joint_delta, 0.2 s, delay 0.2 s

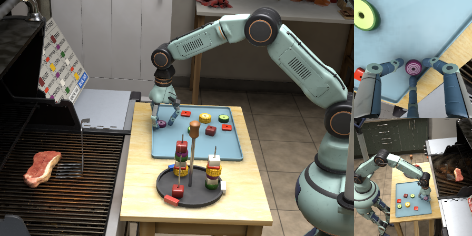R joints -2 37 77 0 58 -23, 580 17 965, 0 0 -100, 91 41 0, 47, tips 0 -31 147, 27 16 147, -27 15 147. Torso joints 281. Base. Camera 18 1499 1832, 28 -83 -47, -94 -35 6

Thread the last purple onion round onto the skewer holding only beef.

R500500501500499500489t500506500i496497500m505497500
